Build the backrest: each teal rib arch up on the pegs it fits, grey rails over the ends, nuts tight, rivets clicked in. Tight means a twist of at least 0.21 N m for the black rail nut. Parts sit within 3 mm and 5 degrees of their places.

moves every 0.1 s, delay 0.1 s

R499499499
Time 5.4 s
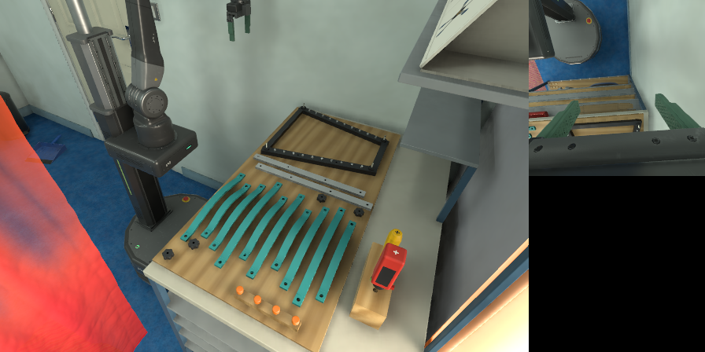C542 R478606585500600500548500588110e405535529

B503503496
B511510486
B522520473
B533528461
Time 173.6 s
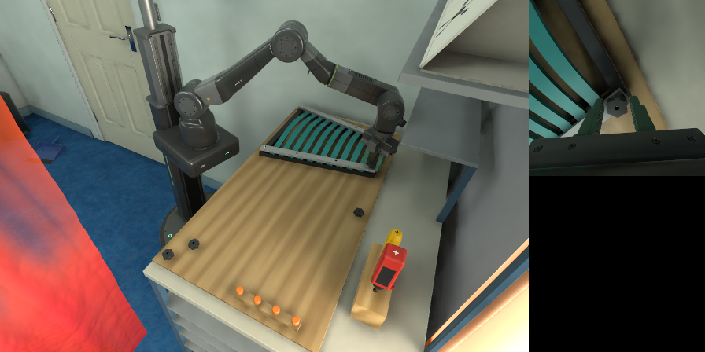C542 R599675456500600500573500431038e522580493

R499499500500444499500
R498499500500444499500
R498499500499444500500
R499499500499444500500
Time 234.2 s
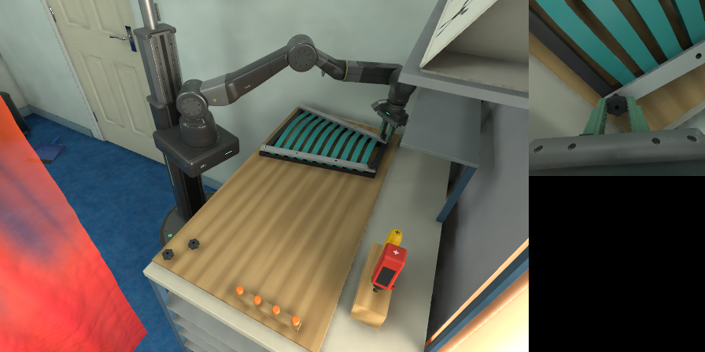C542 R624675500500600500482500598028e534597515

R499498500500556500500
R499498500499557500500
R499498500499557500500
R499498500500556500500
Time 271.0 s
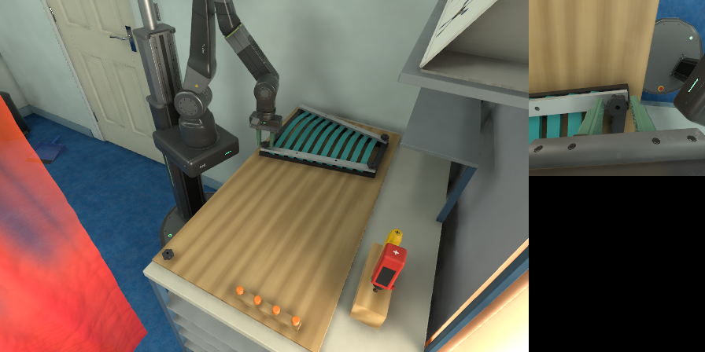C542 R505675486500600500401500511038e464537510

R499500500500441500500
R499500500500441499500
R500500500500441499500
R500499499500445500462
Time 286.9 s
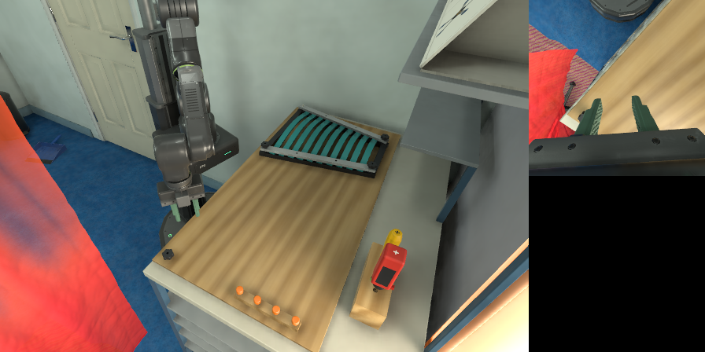C542 R446667385501600501593499537043e447551457

R475499456499488501500
R480501465499490500500
R487504478499493500500
R494505490
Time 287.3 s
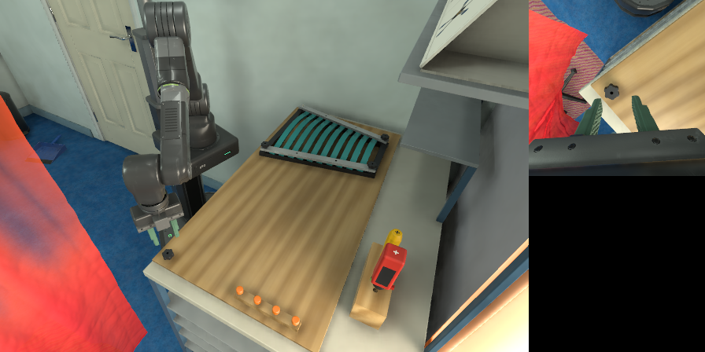C542 R437669370500600500586500551043e444558447

hold
R500500501500500500500
hold
hold
R500499501
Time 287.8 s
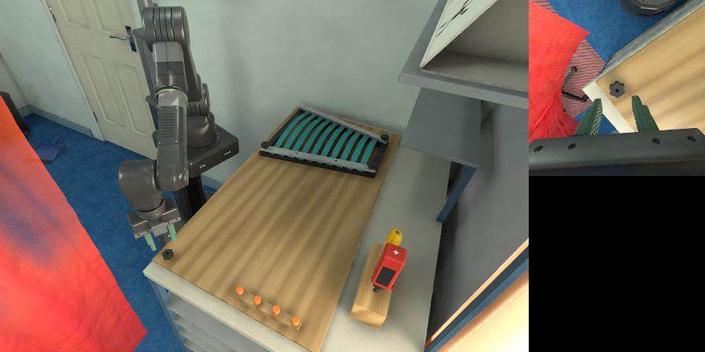C542 R436669369500600500586500551043e444559445

hold
R500498502
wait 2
R500499502
hold
R500501502
R500511501
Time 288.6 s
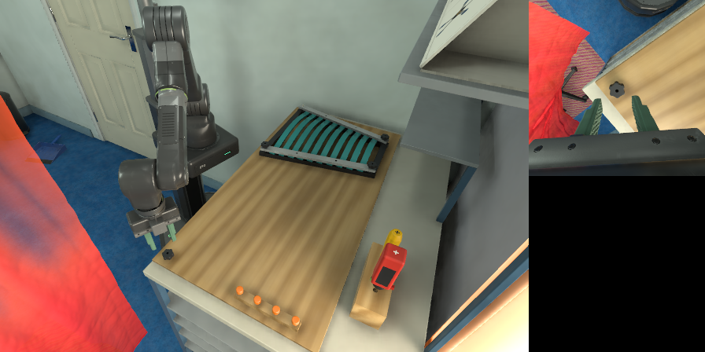C542 R436669369500600500586500551043e444559446

R500522501
R500527502
R501526502
R501521501
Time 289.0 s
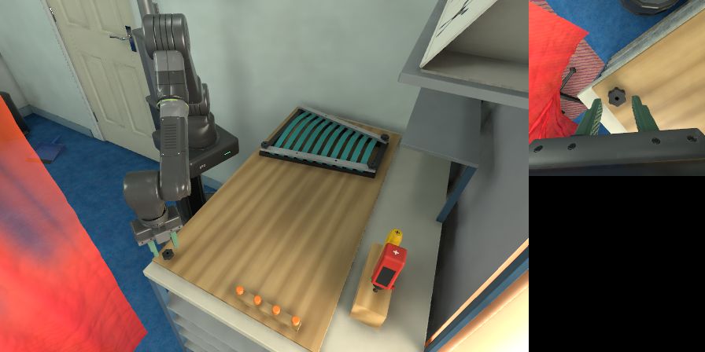C542 R437680369500600500586500551043e444563441

R500516501
R500509502
R500503502
hold
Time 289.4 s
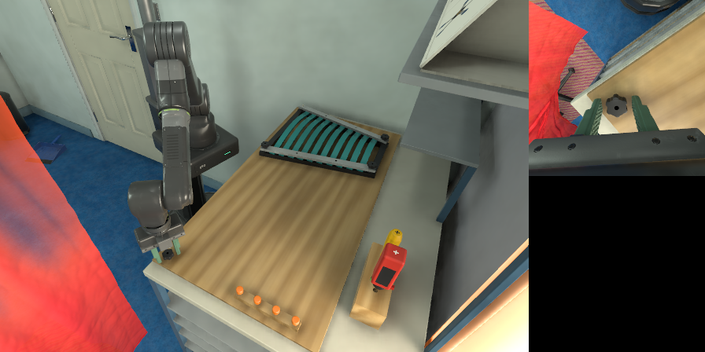C542 R437685369500600500586500551043e445565439

R500498501500500500460
R500499501500500500460
R500499501499500500460
hold
R500499502500500500463
hold
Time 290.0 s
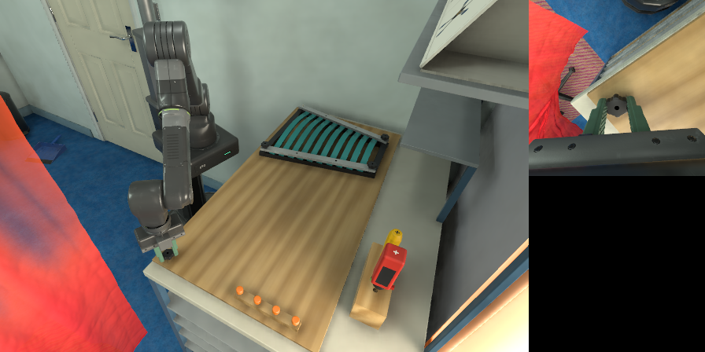C542 R437685369500600500586500551028e445565439

R500499501
hold
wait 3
R500484501
R501469503
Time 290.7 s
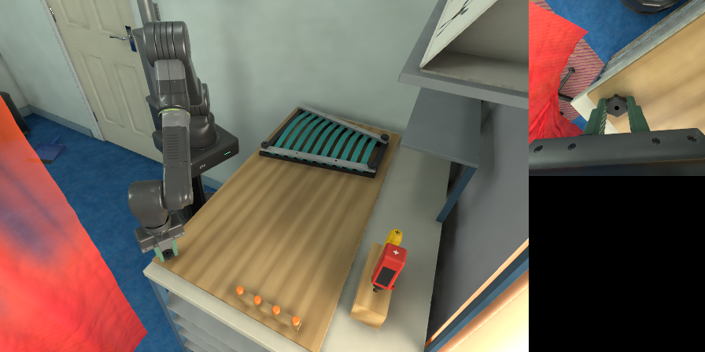C542 R437684369500600500586500551028e444564440

R505459511500499500500
R511459521500496500500
R517472532500483500500
R521488540500469500500
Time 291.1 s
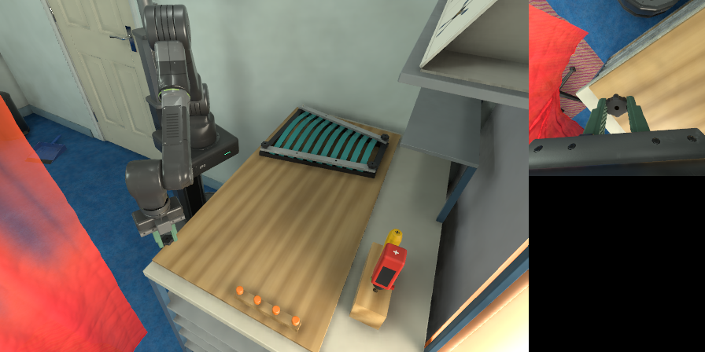C542 R440668375500600500583500556028e445554452

R525497546500465500500
R527498549500467500500
R527498550500469500500
R527498550501469500500
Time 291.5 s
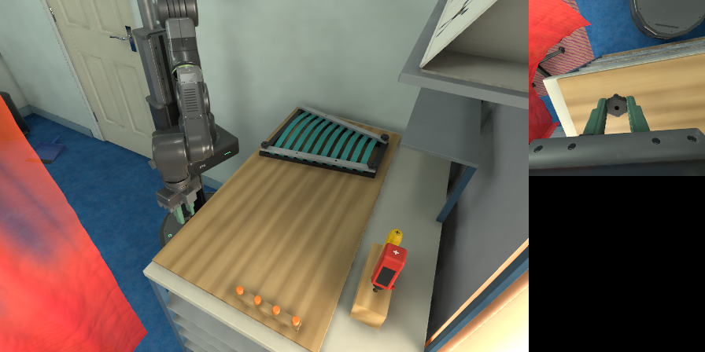C542 R451667394500600499546501589028e449546466

R527498551501469500500
R528498551500469500500
R528498551500469500500
R527498551501469500500
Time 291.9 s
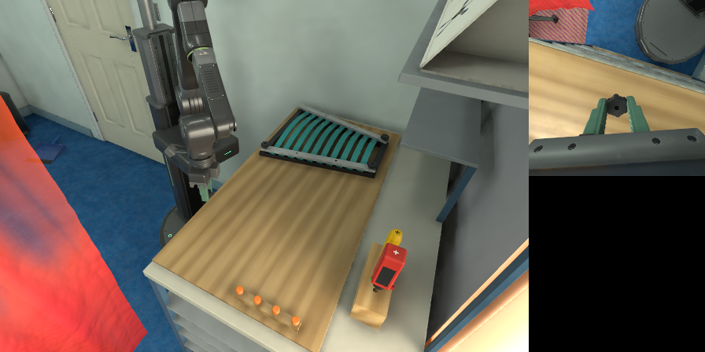C542 R463666416499600499501501600028e452540481

R527498550501469499500
R527498550500469499500
R527498550500469500500
R528499550501469500500
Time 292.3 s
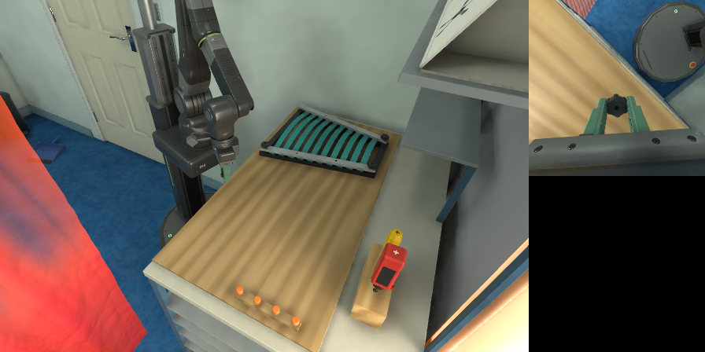C542 R475666437499600499456501590028e452536495

R528499550501469499500
R527498550501469499500
R527498550501469500500
R528499549501469500500
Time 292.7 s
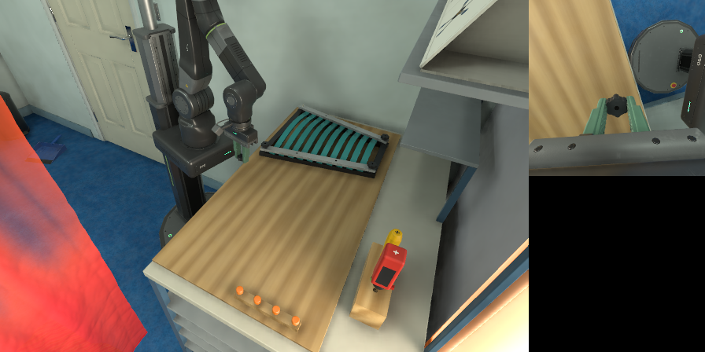C542 R487665458500600499420500560028e450535505

R529499549501469499500
R528498550501469499500
R528498550501469500500
R529498549501469500500
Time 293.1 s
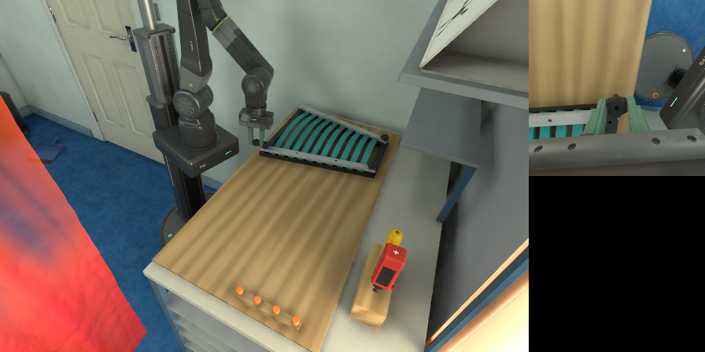C542 R499665479499600499402500517028e450534511

R529498549501469499500
R528499550501469499500
R528499550501469500500
R529498550501469500500
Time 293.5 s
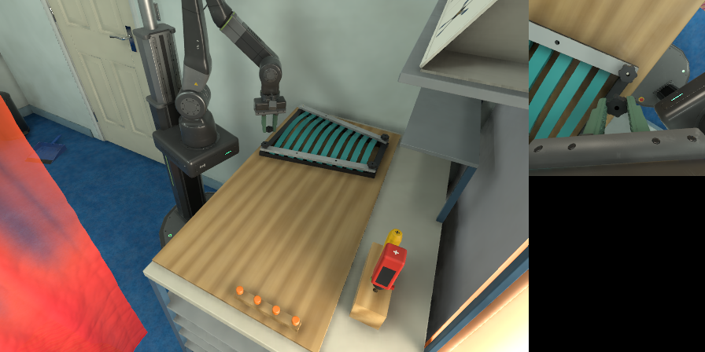C542 R511664501500600499404500471028e454535516

R529498550501469500500
R529499550501469500500
R529499549501469500500
R529498549501469500500
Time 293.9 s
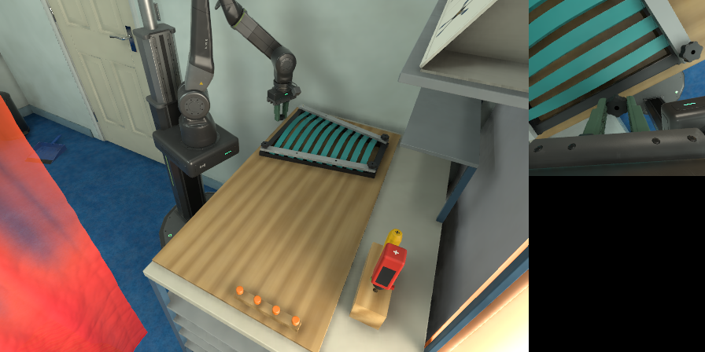C542 R523664522500600499428499431028e462537523

R528498550501469500500
R528498550501469500500
R529499550501469500500
R529499549501470500500
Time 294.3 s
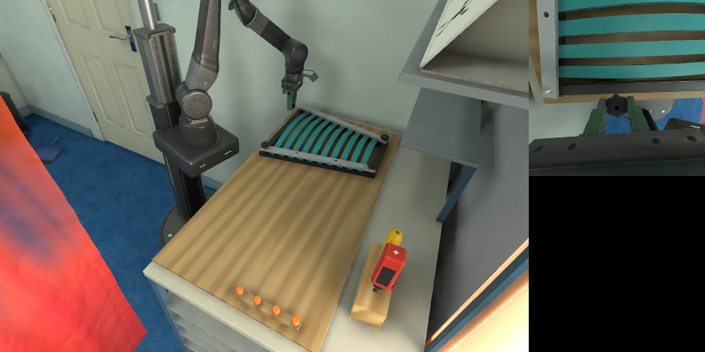C542 R535663543500600499467499406028e471541532

R526498545501472500500
R523498540501475500500
R518499531501480500500
R512499522501486500500
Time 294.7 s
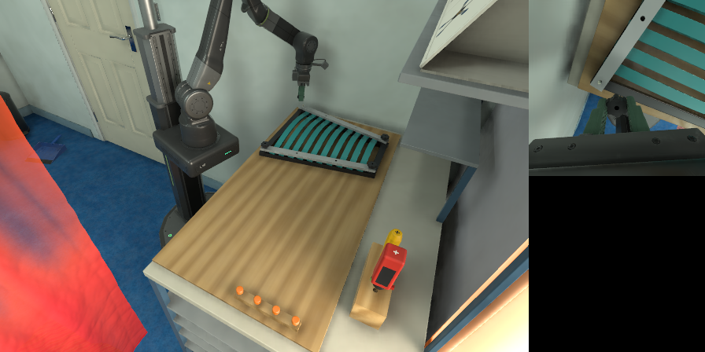C542 R546663562499600499506499400028e479546541

R506499511501493499500
hold
hold
R500499499500500500500
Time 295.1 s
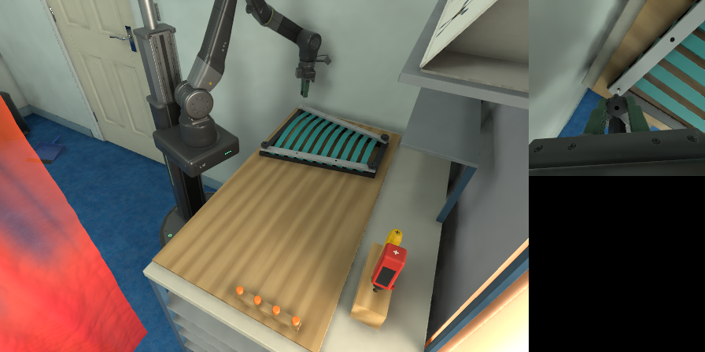C542 R548663566500600500516500401028e479547542

R500501500
R500510499
R500519499
R500521499
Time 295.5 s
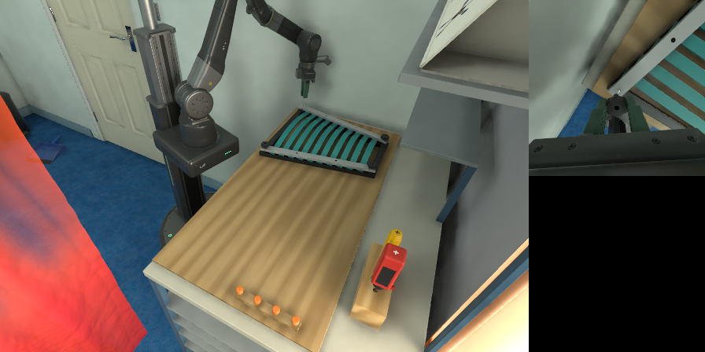C542 R549666566500600500516500401028e482548543

R500518499
R499513498
R499509499
R499506499
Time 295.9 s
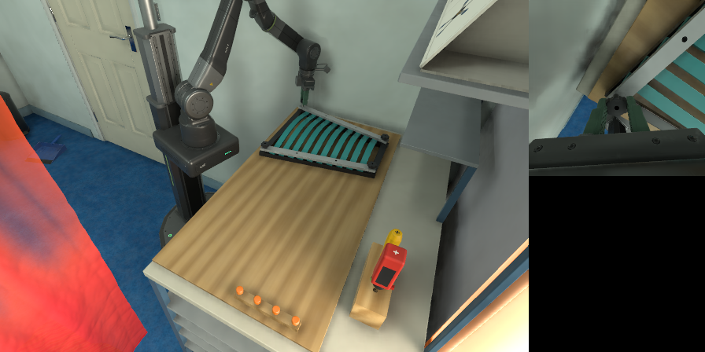C542 R549673566500600500516500401028e485550545

R500505500
R500506499
hold
hold
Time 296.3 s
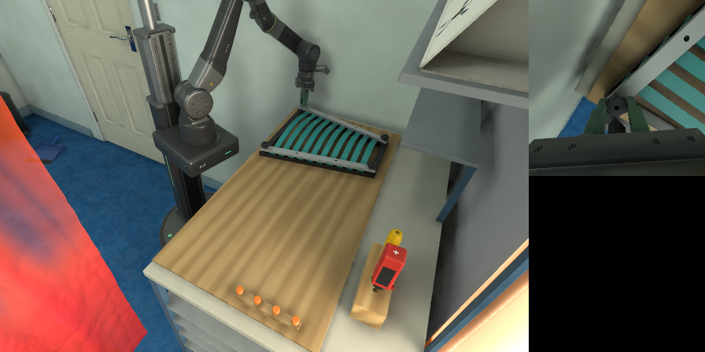C542 R549673566500600500516500401028e485551545

hold
R500505500
R500503499
hold
R500502499
hold
R500502498
R499502498
R498502499
hold
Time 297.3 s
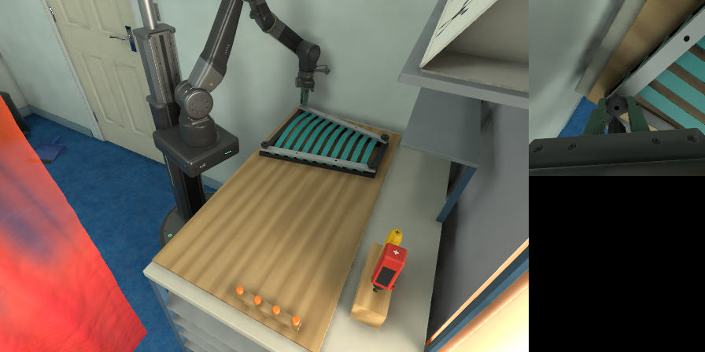C542 R549673566500600500516500401028e485550545

R499502500
R499502501
hold
hold
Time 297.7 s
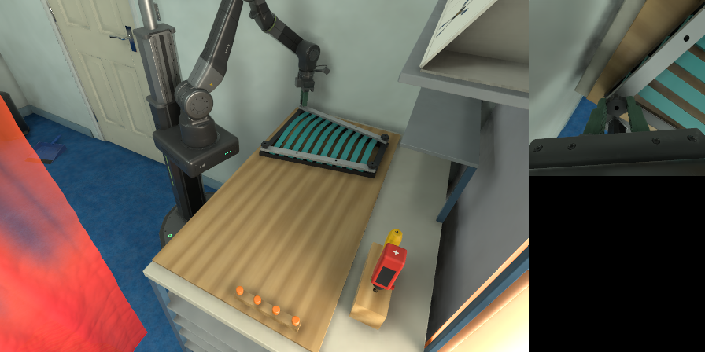C542 R549673566500600500516500401028e485550545

R501502500
hold
hold
R501502499
R501502497
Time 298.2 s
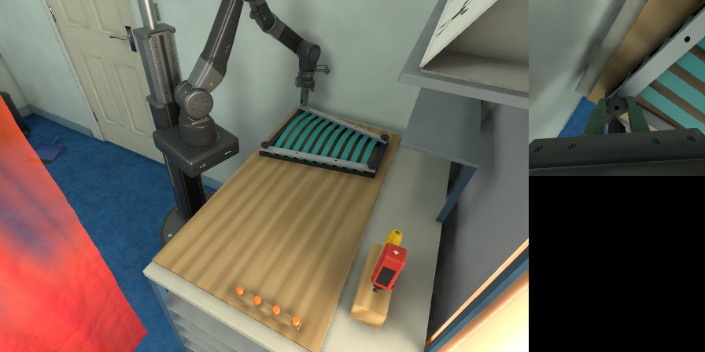C542 R549673566500600500516500401028e485551545

R500502496
hold
R497502497
R496502497
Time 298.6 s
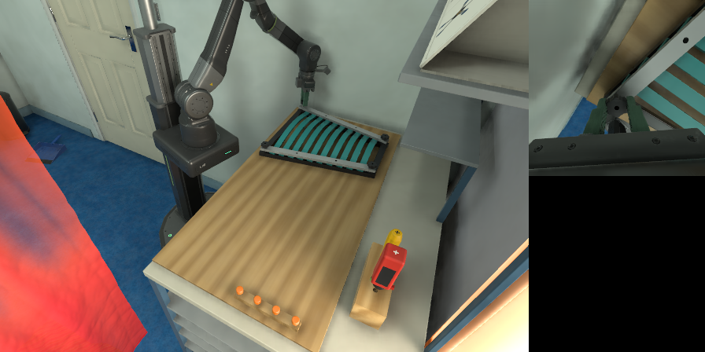C542 R549673565500600500516500401028e485550545

hold
R497502499
R499501499
R500501499
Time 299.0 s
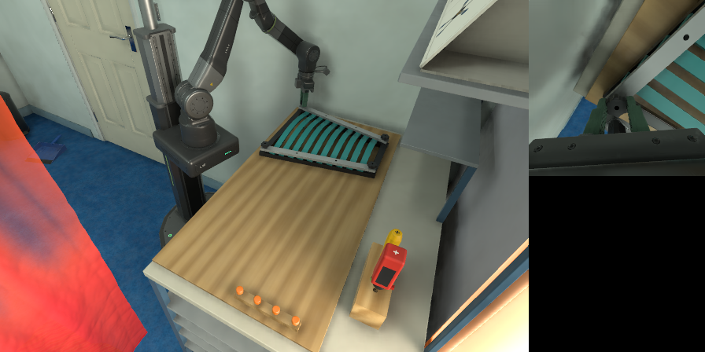C542 R548674565500600500516500401028e485550545

R500502499
R500502499
R500502499500500499500
R500502499501500499500
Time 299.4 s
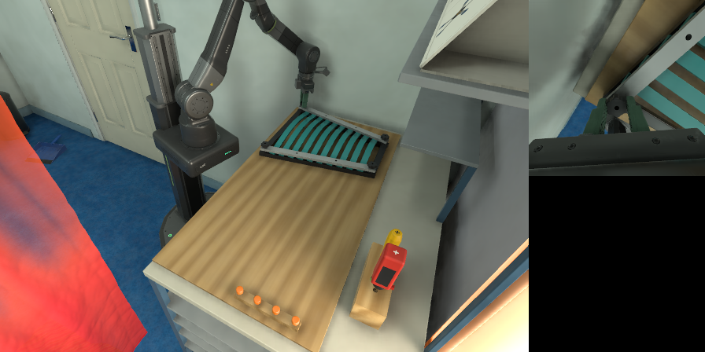C542 R549675565500600500516500401028e486551545

R500503500501500499500
hold
R499504499
R499503499500500500500
hold
R499503499500500501500
R499502499
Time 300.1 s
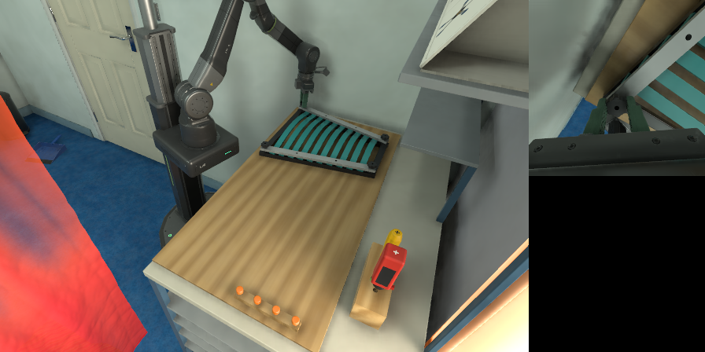C542 R549675565500600500516500401028e486551545

R500500499500500500500
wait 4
R500500499500523500500
R500500499500546500500
R500500499500555500500
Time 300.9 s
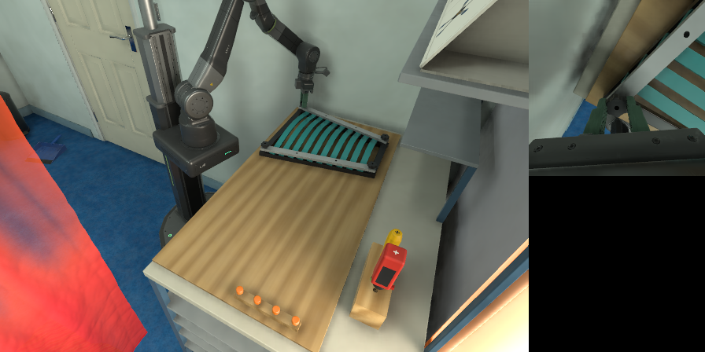C542 R549675565500600500493500400028e486551545

R500500499500556500500
R500499499500557500500
R500499499501557500500
R499499499501556500500
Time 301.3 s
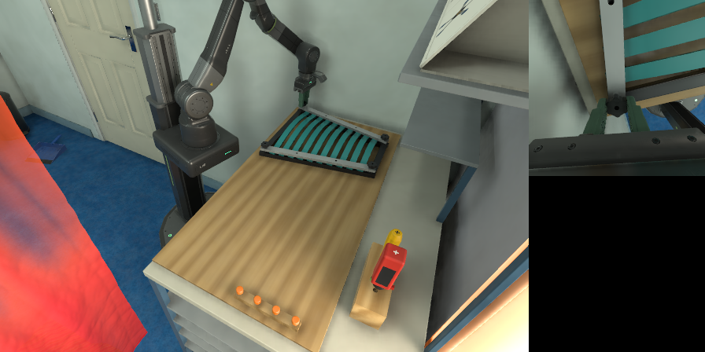C542 R549675565500600500422500437028e486551545

R499499499500556500500
R499499499501556500500
R499499499501556500500
R499499499501556500500
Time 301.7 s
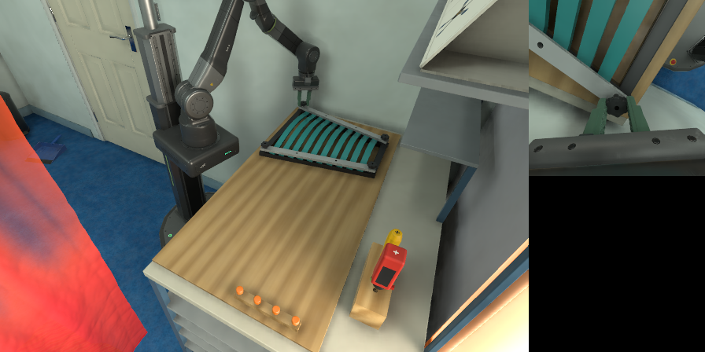C542 R549675565500600500401500516028e486551545

R499499499501556500500
R499499499501556500500
R499499499501556500500
R499499499501556500500
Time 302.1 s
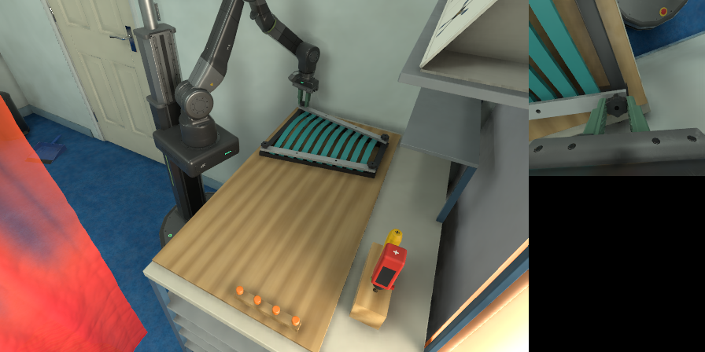C542 R549675565500600500445500584028e486551545

R499499499501556500500
R499499499501555500500
R499499499501555500500
R499499499501556500500
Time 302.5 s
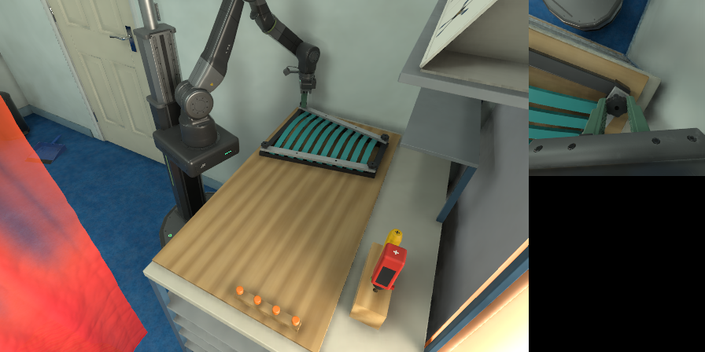C542 R549675565500600500524500597028e486551545

R499499499501552500514
R499499499501533500510
hold
R499499499500502500500
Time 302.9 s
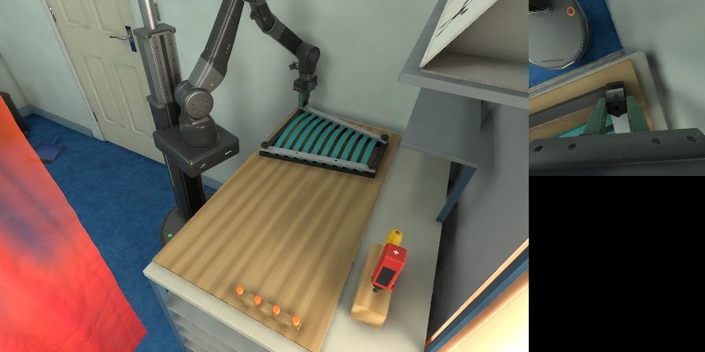C542 R549675565500600500575500566028e486551545

hold
hold
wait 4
R499500498
hold
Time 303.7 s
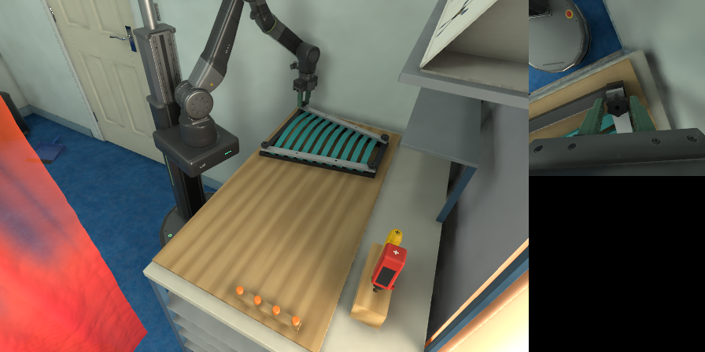C542 R549675565500600500575500566038e486551545

hold
hold
R499499499500477500500
R499499499500454500500
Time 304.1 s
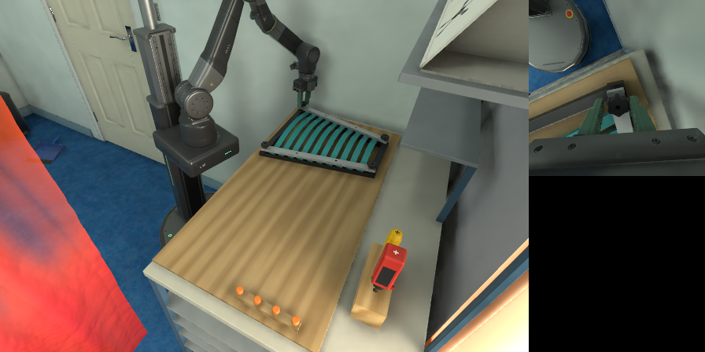C542 R548675565500600500566500575038e486551545

R499500499500444500500
R499500500500444500500
R499500500500444500500
R500499499500443500500
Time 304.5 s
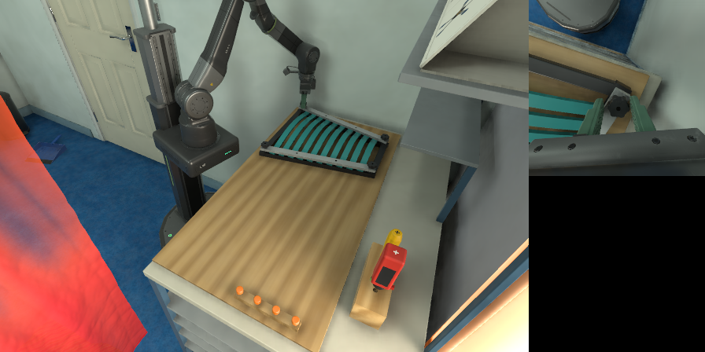C542 R548675565500600500489500599038e486551545

R500499499500443499500
R499499499500444499500
R499499499500444500500
R500500499500444500500
